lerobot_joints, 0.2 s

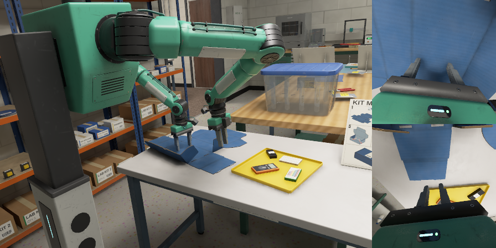R joints 82 34 -122 100 73 -64 -16, 515 -204 106, -1 -13 -99, 100 -1 -1, 26. L joints 74 15 -124 80 78 -51 -24, 548 68 21, 1 0 -100, -99 15 -1, 70. Torso joints 823. Base. Camera -438 -880 590, 70 65 -31, 66 -75 -9
{"right_j1.pos": 82.0, "right_j2.pos": 34.2, "right_j3.pos": -121.8, "right_j4.pos": 100.5, "right_j5.pos": 72.7, "right_j6.pos": -63.7, "right_j7.pos": -15.5, "right_grip.pos": 24, "left_j1.pos": 74.3, "left_j2.pos": 14.9, "left_j3.pos": -123.7, "left_j4.pos": 80.0, "left_j5.pos": 77.6, "left_j6.pos": -51.0, "left_j7.pos": -24.5, "left_grip.pos": 64, "t1.pos": 823.3, "forward.pos": 0.0, "left.pos": 0.0, "turn_left.pos": 0.0}

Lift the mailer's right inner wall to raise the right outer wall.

{"right_j1.pos": 81.2, "right_j2.pos": 36.6, "right_j3.pos": -125.3, "right_j4.pos": 103.3, "right_j5.pos": 68.4, "right_j6.pos": -64.4, "right_j7.pos": -14.7, "right_grip.pos": 24, "left_j1.pos": 73.2, "left_j2.pos": 14.4, "left_j3.pos": -123.6, "left_j4.pos": 78.3, "left_j5.pos": 77.6, "left_j6.pos": -50.6, "left_j7.pos": -25.3, "left_grip.pos": 64, "t1.pos": 823.1, "forward.pos": 0.0, "left.pos": 0.0, "turn_left.pos": 0.0}
